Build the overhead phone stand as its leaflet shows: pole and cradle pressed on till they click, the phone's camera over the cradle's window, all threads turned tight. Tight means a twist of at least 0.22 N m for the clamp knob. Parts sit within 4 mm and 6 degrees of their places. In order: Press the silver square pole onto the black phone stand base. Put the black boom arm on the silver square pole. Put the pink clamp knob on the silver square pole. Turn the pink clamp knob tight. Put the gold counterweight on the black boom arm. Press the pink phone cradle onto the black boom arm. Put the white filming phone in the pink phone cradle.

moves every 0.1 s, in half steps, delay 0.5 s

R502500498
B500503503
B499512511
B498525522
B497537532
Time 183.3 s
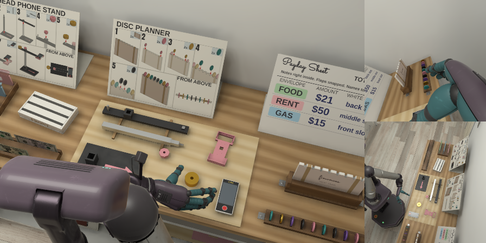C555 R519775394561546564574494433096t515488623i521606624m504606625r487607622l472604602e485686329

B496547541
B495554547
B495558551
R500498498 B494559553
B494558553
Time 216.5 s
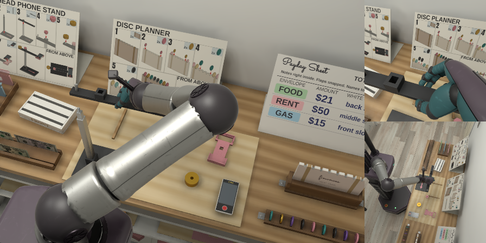C555 R460771460445583506526511596025t515526624i524565626m506566625r490542556l478542551e521668374

R484500473505500497500
hold
Ri498490497m500493498r500501500
hold
hold
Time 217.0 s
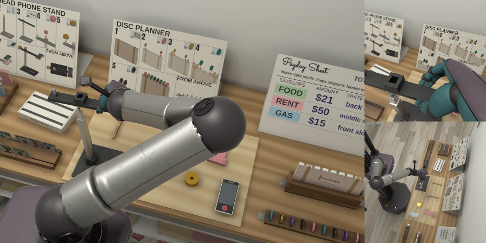C555 R450755442450586511526503596025t515526624i524565626m506566625r490542556l478542551e523661358

R500512498501500506500
R502524500503500511500
R504530501503500511500
R504526501
R500520498
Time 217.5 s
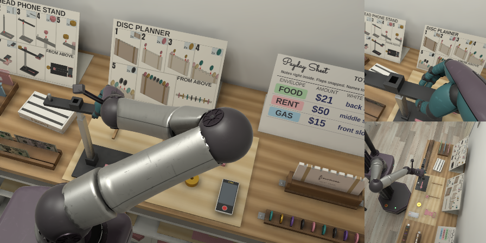C555 R448755439451587513526501596025t515526624i523565626m507566625r490543556l478542551e525665357

R499518498
R499516498
R499514498
hold
R499504498
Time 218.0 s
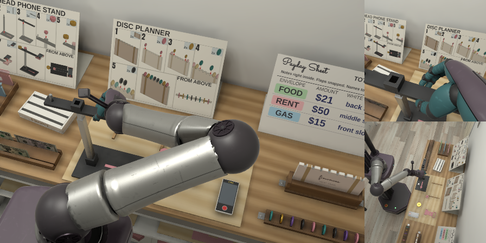C555 R449759439447584514526501597025t515526624i523565626m507566625r490543556l478542551e530673356

hold
hold
hold
R499510498499500498500
R499520498499498496500
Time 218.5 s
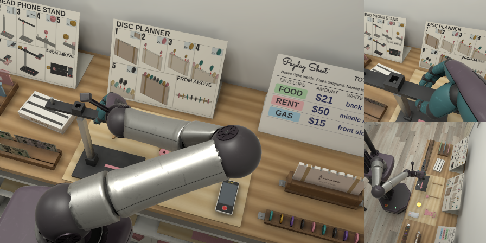C555 R449763439447583514526501597025t515526624i523565626m507566625r490543556l478542551e531678357

R499530498
R499530498499500496500e507538512
R499522498e506530508
R499512498500500498500
hold
hold
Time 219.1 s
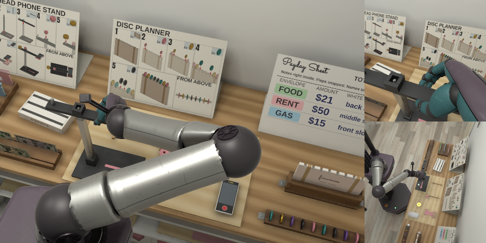C555 R448765439447584513526501597025t515526624i523565626m507566625r490543556l478542551e531679358

hold
Rt502513497i499492498m499495498
R500498498500498500500t501504499i500497499m500498499
Rt500499500i500501500m500501500
Rt500497500i500503500m500503500
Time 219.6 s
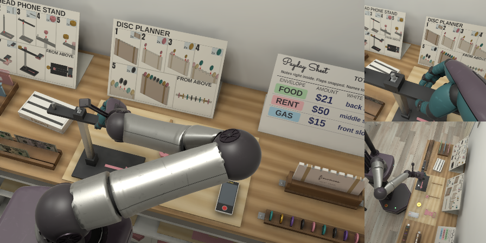C555 R448769439449585513526501597025t515525624i523565625m507566625r490543556l478542551e533685359

R499498498500498500500t500495500i500505500m500505500
R499496498t500491500i500511500m500510500r500499502l500499503
R498484500500500500500t500494500i500508500m500508500r500498506
R498468500t500498500r500499504l501498506
R500462500500494498500m500501500r500499503l500499503
R502466500499486496500r500500502
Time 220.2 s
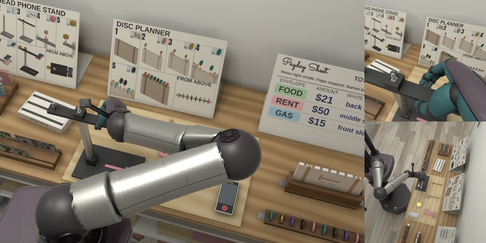C555 R449769439449585513525501597030t515523624i523568626m507568625r490543556l478542551e533684359

R505470505500472492500l500500502
R510474511500462490500r500500502
R517474516503456488500r500500502
R521476522503454488500r500500502l500500502
R527480523505454489500r500500502
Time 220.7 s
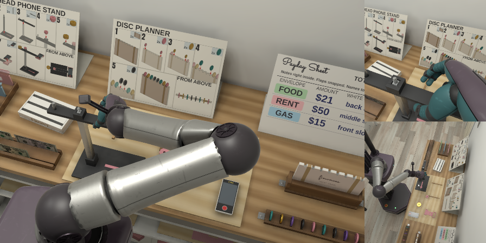C555 R449765439449585512523501597044t515517624i523576626m507577625r490541561l478540556e531679359

R531484524507452489500
R533490525507452489500r500499501l501500501
R535496525507452489500r500499501
R537504524508452492500
R540510522508452492500
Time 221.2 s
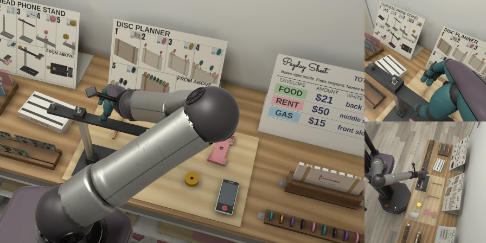C555 R452760442454589499496499600044t515517624i523576626m507577625r490541564l478539559e519657363

R540516520508454492500
R540522520508454492500e502530542
R539528518508452492500
R539534516510452492500
R538540511510452492500
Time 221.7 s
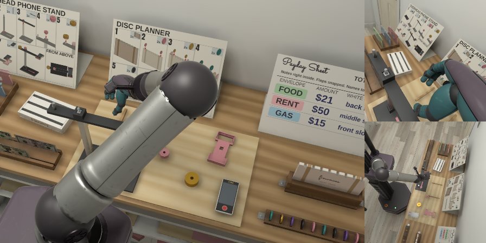C555 R459759447462592489462495593044t515517624i523576626m507577625r490540566l479539560e509650370

R539546508510452492500
R540550506510452492500
R540556506510454492500
R538560503508454492500
R539564501508452492500
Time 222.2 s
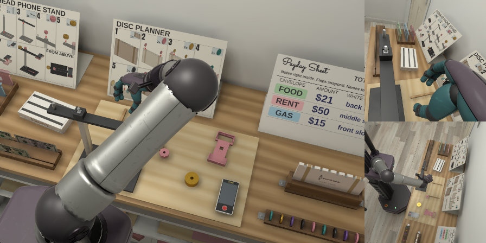C555 R467765452472595484434493574044t515517624i523576626m507577625r490540566l479539560e510656378

R540568497508452494500
R538572497510452494500
R538574495510452494500
R538576495510452492500
R538578495510452492500
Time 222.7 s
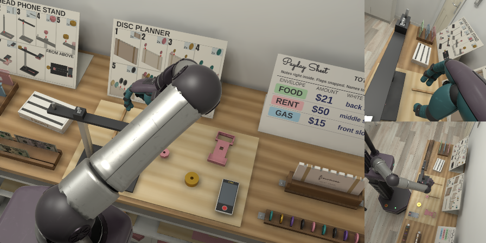C555 R476776453483597483412493548044t515517624i523576626m507577625r490540566l479539560e513668385

R536582495512454495500
R534584494512452495500
R534584494512452495500
R532586496511452497500
R528586496511452497500
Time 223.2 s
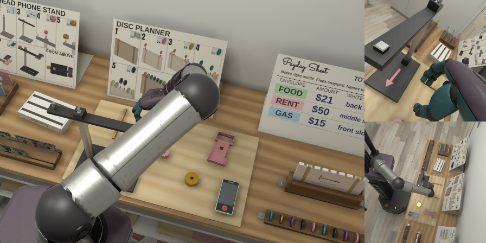C555 R485791453493599486401495515044t515517624i523576626m507577625r490540566l479539560e514683393

R524588496513454499500
R517584496512456501500
R512570495510462500500
R505552497506472501500
R503530497504484499500
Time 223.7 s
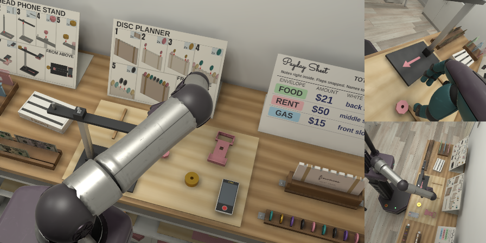C555 R492809453499600493402498481044t515517624i523576626m507577625r490540566l479539560e512699399

R499516498502492500500
R500504498
hold
hold
hold
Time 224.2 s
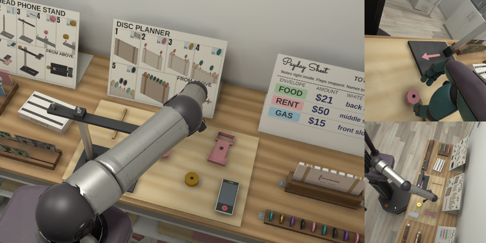C555 R495824453500600499411499455044t515517624i523576626m507577625r490540566l479539560e507714403

hold
R500510498t500498500i500502500m500502500
R500520498
R500534498
R500542500500502498500
R499544498
R499536498
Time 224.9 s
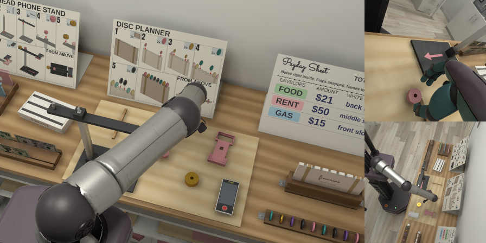C555 R495825453500600500412500453044t515517624i523576626m507577625r490540566l479539560e506716404

R500524498
hold
hold
hold
R499498498
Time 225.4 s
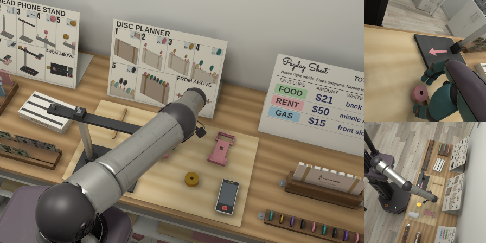C555 R495833453500600500411500454048t515516624i523578626m507579626r490540566l479539560e504722404

hold
Rt500506500i500495500m500495500
hold
Ri500495500m500495500
Rt500504500i500494500m500494500
Rt500504500i500495500m500494500
Rt500504500i500494500m500494500
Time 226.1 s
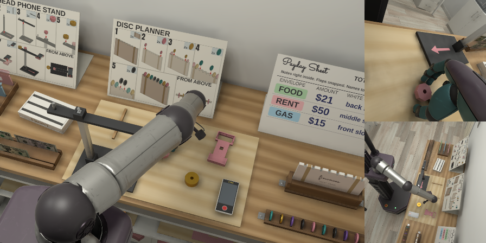C555 R495835453500600500411500454048t515516624i523578626m507578626r490540566l479539560e503725404

Rt500504500i500494500m500494500
Rt500503499i500498499m500498499
Rt501511497i500496498m499495497r500500498l500500498
Rt502519495i499493498m499492497r500500497
R499488498t502521495i499491498m499491497l500500497
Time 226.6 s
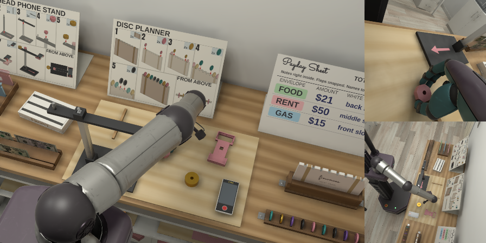C555 R495835453500600500411500454031t515523625i523569626m507569626r490540566l479539560e503725404

R499470498500498500500m500490497r500500497
R496438501500490500500t501519495i499490497m500489496r500500497l501500498
R491404504500478500500l501501498
R480378507502466500500r500500497l501501498
R467364510501460502500
R456362512501458502500t500519495r500500497l500500498
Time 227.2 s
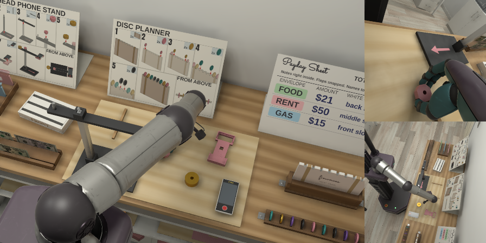C555 R495835453500600500411500454027t516525624i524567625m506568625r490540563l479539558e503725404

R446362511502456500500
R437364511502458500500r499501498l500500498
R432366508502458500500
R429370503500458502500
R422374497500458502500i498491498r500501499l500501499
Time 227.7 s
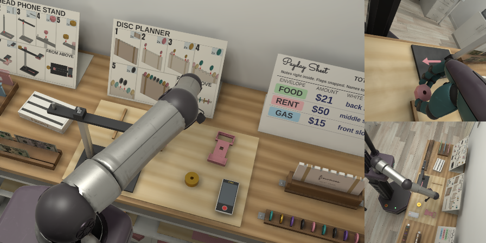C555 R493816454500600501420501441027t516525624i524567625m506568625r491540560l479540554e504708406

R418378490500458502500
R414380483500456500500
R409386476500456500500r500502499
R405392466500456500500
R397402458498458500500
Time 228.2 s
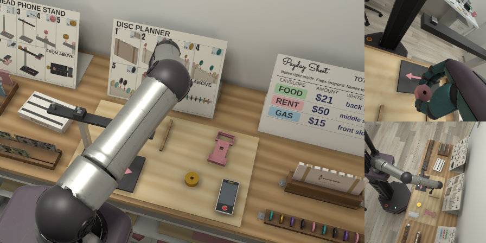C555 R480788457499600503441502419027t515525624i524566625m506568625r490541557l479540552e498686408

R392412453498458500500
R384430451496458499500
R378450451497456497500
R393474459497460497500
R421498470499466498500
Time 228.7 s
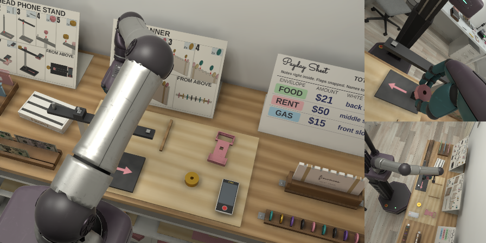C555 R462764454498600502468502405027t515525624i524567625m506568625r490543556l478541551e488668406

R455512483498478500500
hold
R495506497500494500500
R500500498500498500500
hold
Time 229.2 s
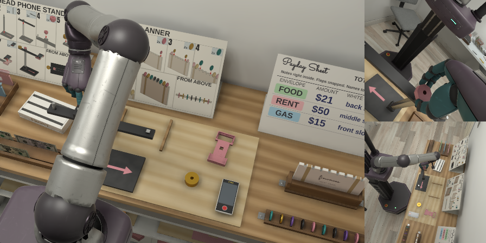C555 R439751445499600500498500400027t515525624i524567625m506568625r490543556l478541551e476658406

hold
hold
hold
R503498497
hold
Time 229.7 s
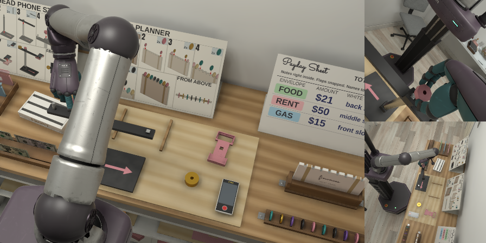C555 R433753443500600499509499400027t515525624i524567625m506568625r490543556l478541551e472659408

R503498495
hold
R503498497
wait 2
R502504499
R504510501
R504516501
R502518499
R501518496
R501518496500504500500
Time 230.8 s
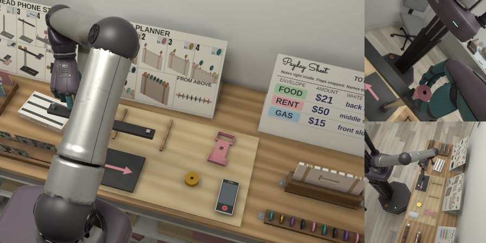C555 R434753443500600499508499400027t515525624i524567625m506568625r490543556l478541551e472659408

R503512497500530500500
R503506497500562500500
R503500497502596500500
R503498497502622500500
R502498499500636500500
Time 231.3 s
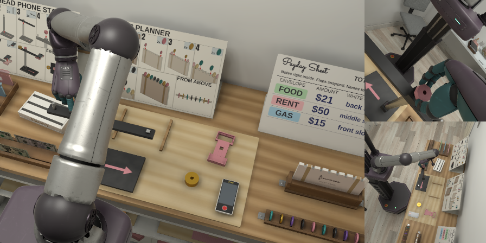C555 R434756443500600499508499400027t515525624i524567625m506568625r490543556l478541551e472661409

R502498499500644500500
R502498499500646500500
R504498499500648500500
R504498499500648502500
R504498499500648502500
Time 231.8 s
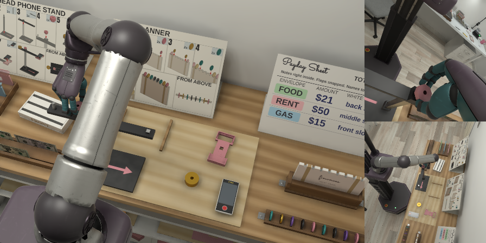C555 R434758443500600500455500411027t514525624i524567625m506568625r490543556l478541551e479660406

R504498499500648500500
R505498497500648500500
R505498497502648499500
R505498497502646499500
R505498497500646498500e419456486
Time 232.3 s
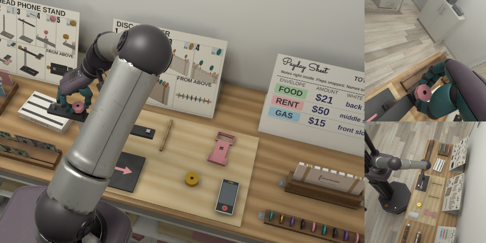C555 R433758443500600499400500492027t514526624i524567625m506568625r490543556l478541551e489649391

R505498497500646498500
R505498497500646498500e396478520
R505498497501646496500
R505498497499646496500
R505498495499646496500
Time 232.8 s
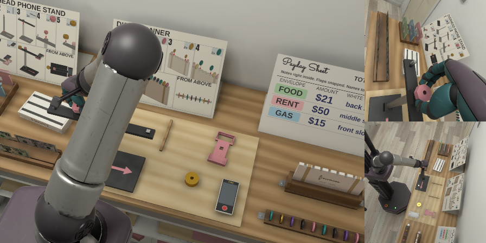C555 R433758443499600499443500582027t515525624i524567625m506568625r490543556l478541551e485637379

R503498495497646497500
R503498495497644497500e451550572
R501498494497644497500
R501498496497644497500
R501498496499646498500
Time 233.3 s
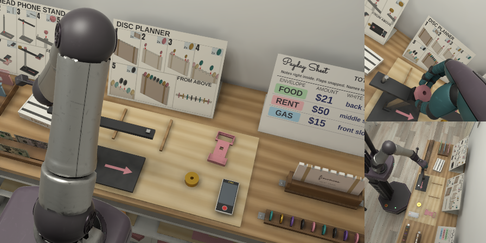C555 R433758443498600500541501591027t515524625i524566625m506567625r490543556l478541551e466633383

R501498496498644500500
R501498496498630500500
R500498498498608500500
R500498498498572500500
hold
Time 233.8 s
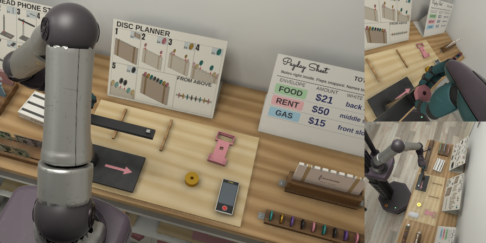C555 R434758443499600500599501511027t515524625i524566625m506567625r490543556l478541551e456642396

hold
hold
hold
Rt501516496i499493498m500493498
R500498498500492500500t500505499i499498499m500498499
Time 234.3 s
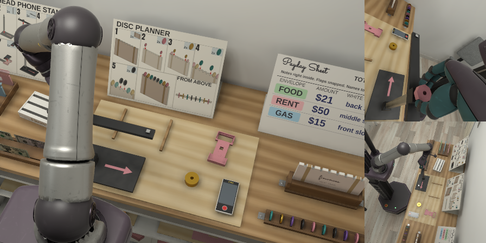C555 R434758443500600500579500438027t515525624i524566625m506567625r490543556l478541551e455651405

R500498498500468500500t500499500i500501500m500501500
R500498498500438500500t500497500i500503500m500503500
R501498496502404500500t500495500i500504500m500505500
R501498496502380500500t499494500i500507500m500506500r500498504l500499502
R501498496500364500500t500496500i500505500r500499504l500498505
R503498497500358500500t500499500m500502500r500498507l500499504
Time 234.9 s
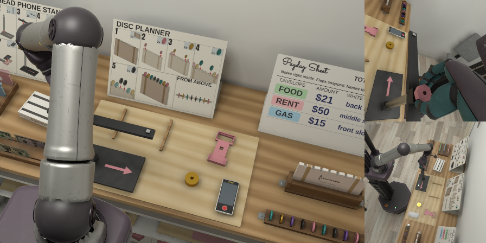C555 R434758443500600499578500437028t515524625i524567625m506568626r490543556l478541551e455652406

R501498496500356500500
R501496496502356500500t500501500r500500504l500500502
R499496496502356500500r500500502
R499498496502356500500r500500502
R499498494500356500500l500500502
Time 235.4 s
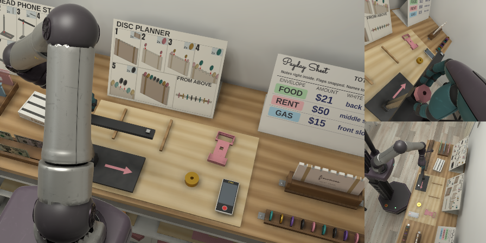C555 R434758443500600500600501506042t515518625i524574625m506575626r490541559l478540555e455646400

R500498492500356500500r500500502
R502498490500354502500
R504498491500354502500t500501500l501499501
R506500491500356502500
R508500494500356502500e600544504
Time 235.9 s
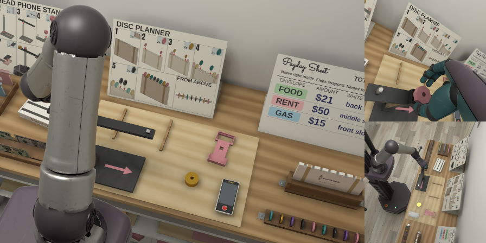C555 R433758444500600500547500588041t515519625i524574625m506575626r490540565l478540557e463635387

R507498496501356502500e582552520
R507498498501356502500
R507498498501356502500
R507498498500356502500
R507498498498356501500
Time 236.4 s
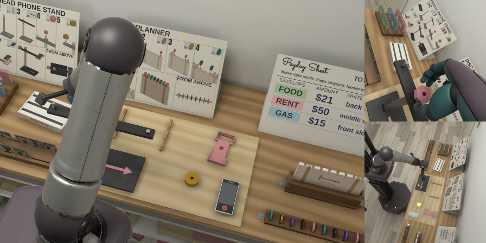C555 R433758443500600499449501586041t515519625i524574625m506575626r490540566l479539559e478634379

R506500499498358501500
R504500499498358500500
R504500501500356500500e449562582
R502498500500356500500
R500498500498358500500
